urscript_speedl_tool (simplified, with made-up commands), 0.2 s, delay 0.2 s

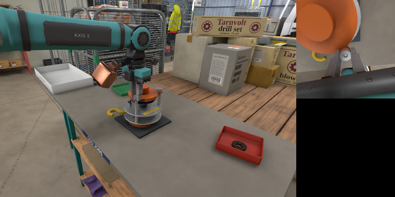R -41 291 621, 0 100 0, 74 0 -67, 22. Base. Camera 454, 1 43 90, 100 -2 0

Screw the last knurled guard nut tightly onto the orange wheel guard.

speedl(in_tool([0.000, 0.000, -0.004, 0.00, 0.00, -1.81]), a=5)
rq_move(178)
set_base([0.000, 0.000, 0.00])
